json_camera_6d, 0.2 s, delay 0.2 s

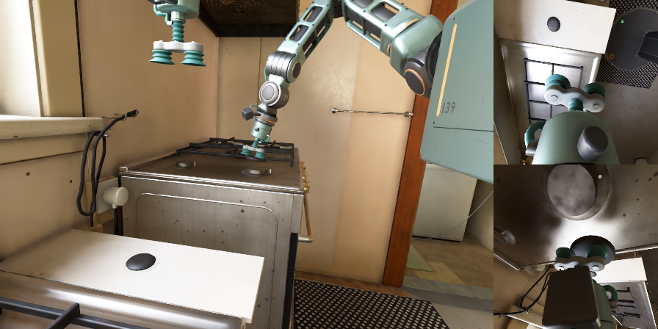R 14 -28 774, -34 89 29, 83 43 -35, 0. L -93 -135 338, -9 96 26, 95 16 -27, 40. Camera 304, 5 -98 -20
{"right": {"position": [0.014, -0.028, 0.774], "rotation": [0.435, -0.123, 0.892, 0.833, 0.431, -0.347], "gripper": 0.000}, "left": {"position": [-0.093, -0.135, 0.338], "rotation": [0.297, -0.225, 0.928, 0.951, 0.157, -0.266], "gripper": 0.040}}

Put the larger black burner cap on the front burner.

{"right": {"position": [0.027, -0.019, 0.852], "rotation": [0.588, -0.110, 0.801, 0.758, 0.418, -0.500], "gripper": 0.000}, "left": {"position": [-0.093, -0.135, 0.338], "rotation": [0.297, -0.225, 0.928, 0.951, 0.157, -0.266], "gripper": 0.040}}
